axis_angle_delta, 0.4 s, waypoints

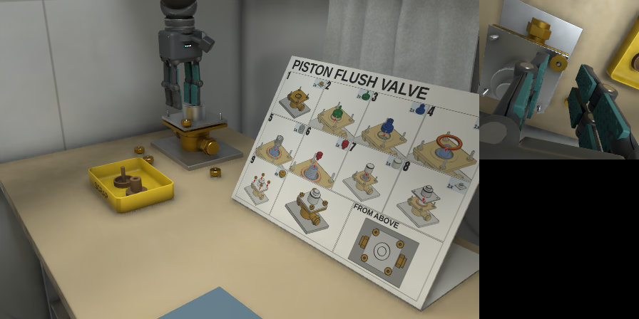R 808 192 153, 0 0 -100, -99 -11 0, 35. Camera 332 -757 437, 51 77 -38, 83 -55 0

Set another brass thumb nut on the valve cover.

position: -3.2 4.5 1.5; rotation: 0.00 0.00 1.00 46.2; gripper: 4.7
